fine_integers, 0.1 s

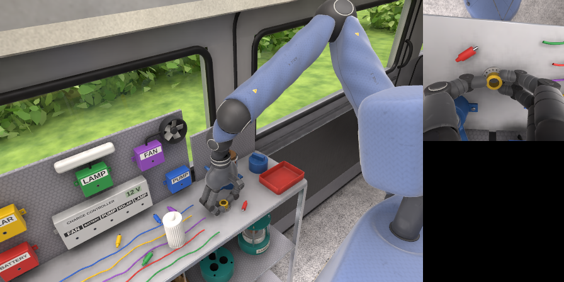R 509 43 6, -1 0 -100, -1 100 0, 19, tips 0 -23 158, 15 19 160, -15 19 160. Camera -15 420 676, 70 -47 -54, -59 -80 -7
50865,4343,638,147,-31363,-33,1946,0,-2295,15766,1517,1928,15989,-1517,1874,16011

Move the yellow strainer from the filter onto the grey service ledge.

50877,4323,446,151,-31401,70,423,0,-1597,15567,1517,1137,15648,-1517,993,15626
